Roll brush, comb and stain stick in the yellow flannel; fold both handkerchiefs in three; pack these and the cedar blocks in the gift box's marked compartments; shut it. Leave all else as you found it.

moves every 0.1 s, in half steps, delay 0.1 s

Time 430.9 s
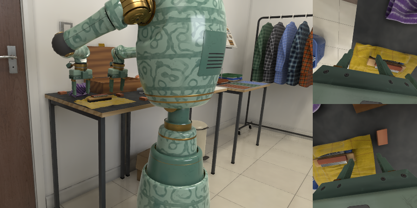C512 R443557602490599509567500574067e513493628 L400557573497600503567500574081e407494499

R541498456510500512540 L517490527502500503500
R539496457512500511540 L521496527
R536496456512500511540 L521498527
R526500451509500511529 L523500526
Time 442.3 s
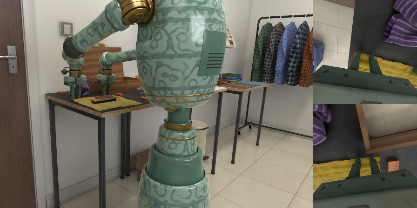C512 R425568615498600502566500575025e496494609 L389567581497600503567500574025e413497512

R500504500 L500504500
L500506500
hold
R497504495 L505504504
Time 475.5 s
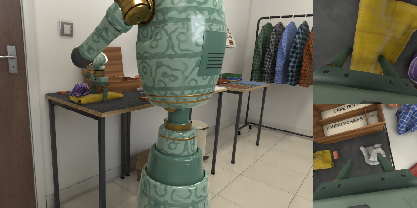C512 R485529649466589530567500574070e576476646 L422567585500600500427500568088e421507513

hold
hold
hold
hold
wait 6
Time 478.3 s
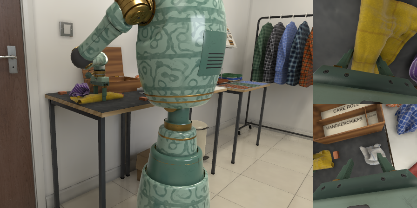C512 R486529649466589530567500574070e576475646 L422567585501600500427500568067e420507512

L499500498500500500497
hold
L500500500500500500497
L502494499
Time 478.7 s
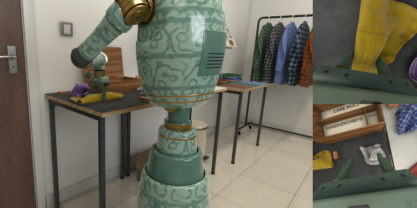C512 R486529649466589530567500574070e576475646 L422567584501600500427500568061e420507512

L502486499500500500497
L500476500
L500466500500500500497
L502460499
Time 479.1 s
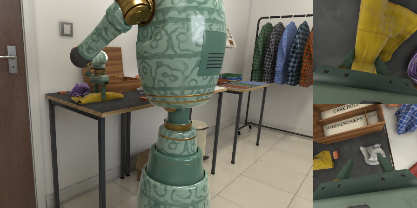C512 R486529649466589530567500574070e576475646 L422564584500600500427500568055e419506512

L502458499500500500497
L500462500500500500497
L500468500500500500497
L500474500500500500497
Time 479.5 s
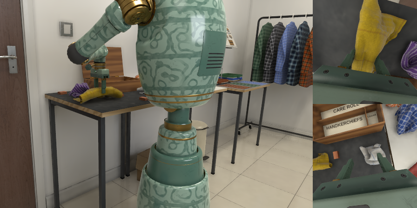C512 R486529649466589530567500574070e576475646 L422556584500600500427500568055e417502512

L500480500500500500497
L500488500500500500497
L502494499500500500497
L502498499500500500497
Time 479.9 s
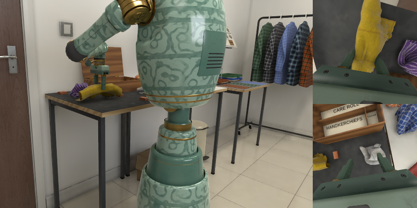C512 R486529649466589530567500574070e576475646 L422551585500600500427500568055e415500512

L500498500500500500497
L500498500500500500497
L500498500500500500497
L501498497500500500497
L502490496500500500497
L502480496500500500497
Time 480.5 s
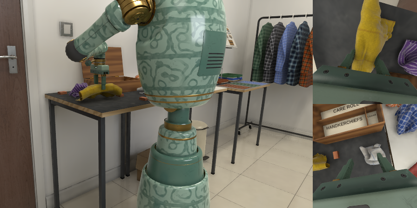C512 R486529649466589530567500574070e576475646 L422551584500600500427500568055e415500512

L505472497500500500497
L507470496500500500497
L504470495
L504470495500500500497
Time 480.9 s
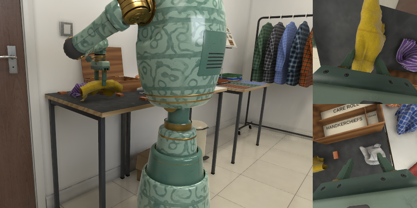C512 R486529649466589530567500574070e576475646 L423545584500600500427500568055e413498512

L504478495500500500497e497494502
L502490499500500500497
L502498499499500498497
L500498500500500500497
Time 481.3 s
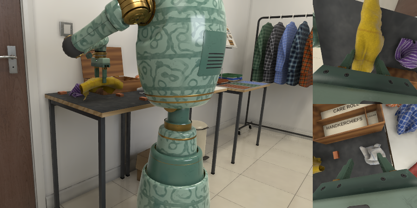C512 R486529649466589530567500574070e576476646 L424542583500600500427500568055e412496512

L500498500500500500497
L502498499500500500497
hold
L500498500500500500497
L500498500500500500497
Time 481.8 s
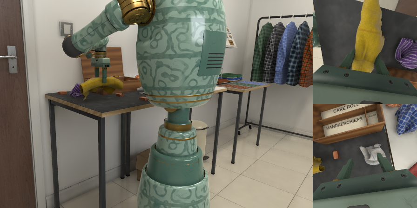C512 R486529649466589530567500574070e576476646 L424542583500600500427500568055e412496512

L500498500500500500497
L499498498500500500497
L501498497500500500497
L502500499500500500497
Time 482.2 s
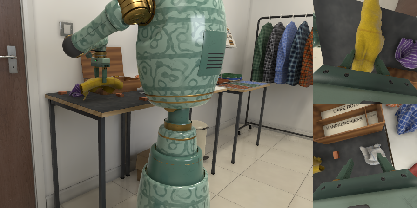C512 R486529649466589530567500574070e576476646 L424542583501600500427500568055e412496512

L500500500500500500497
L500498500500500500497
L500498500500500500497
L502498499500500500497
L502498499500500500497
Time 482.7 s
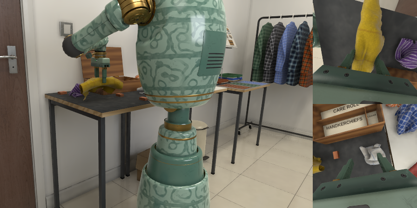C512 R486529649466589530567500574070e576476646 L424542583501600500427501568055e412496512

L500498500501500502497
L500498500500500500497
L501498497500500500497
hold
L502500499500500500497
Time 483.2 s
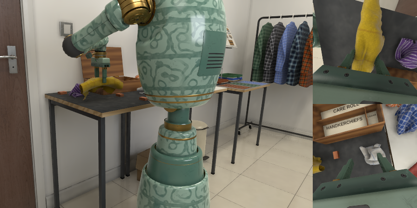C512 R486529649466589530567500574070e576476646 L424542583500600500427500568055e412496512

L500498500500500500497
L500498500500500500497
L500498500500500500497
L502498499500500500497
L502498499500500500497
